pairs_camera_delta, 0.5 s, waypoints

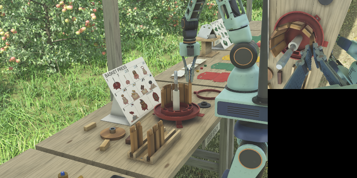R 285 -56 1711, 5 95 30, 100 -4 -4, 7. Base. Camera 1509, -6 -95 -31

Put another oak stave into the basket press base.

position x=+4 y=+7 z=+6 rotation rx=+0.5 ry=-0.2 rz=-0.4 grip=-7 | base forward=+0 left=+0 turn_left=+0.0
